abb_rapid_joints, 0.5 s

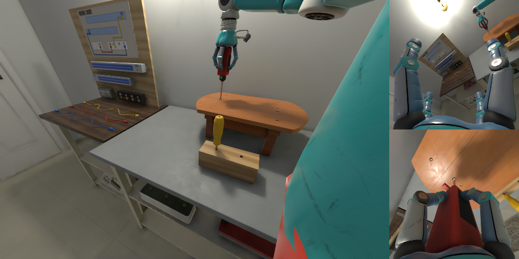R joints 51 81 -39 64 86 -98 -104, 452 -621 304, 0 1 -100, -14 99 1, 35, tips 0 -24 123, 24 0 122, 0 25 122, -25 0 122. L joints 38 55 22 94 -58 83 -120, 449 349 578, 34 -94 -7, -94 -34 5, 126, tips 0 73 123, 73 0 123, 0 -73 123, -73 0 123. Torso joints 549. Base. Head -49 31. Camera 134 -66 366, 56 -64 -52, -75 -66 0
T_ROB_R: MoveAbsJ [51.2,80.8,-38.6,63.7,86.0,-98.4,-104.2], vmax, fine, tool0;
T_ROB_R: g_MoveTo 35.4;
T_ROB_R: Set_thumb [0.0,-23.6,122.6];
T_ROB_R: Set_index [24.3,0.0,122.3];
T_ROB_R: Set_middle [0.0,25.2,122.3];
T_ROB_R: Set_ring [-24.6,0.0,122.3];
T_ROB_L: MoveAbsJ [37.6,55.4,22.0,94.2,-57.9,82.6,-119.5], vmax, fine, tool0;
T_ROB_L: g_MoveTo 126.1;
T_ROB_L: Set_thumb [0.0,72.7,123.1];
T_ROB_L: Set_index [72.8,0.0,123.1];
T_ROB_L: Set_middle [0.0,-72.8,123.1];
T_ROB_L: Set_ring [-72.8,0.0,123.1];
Set_torso [549.3];
Set_base [0.0,0.0,0.0];
Set_head [-48.6,31.5];

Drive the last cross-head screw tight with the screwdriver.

T_ROB_R: MoveAbsJ [49.9,80.6,-38.6,64.1,86.1,-97.1,-103.6], vmax, fine, tool0;
T_ROB_R: g_MoveTo 20.5;
T_ROB_R: Set_thumb [0.0,-0.7,109.7];
T_ROB_R: Set_index [-7.6,3.0,103.4];
T_ROB_R: Set_middle [-1.0,-7.8,103.3];
T_ROB_R: Set_ring [8.4,3.0,102.4];
T_ROB_L: MoveAbsJ [37.8,55.3,21.8,94.2,-58.0,82.5,-119.4], vmax, fine, tool0;
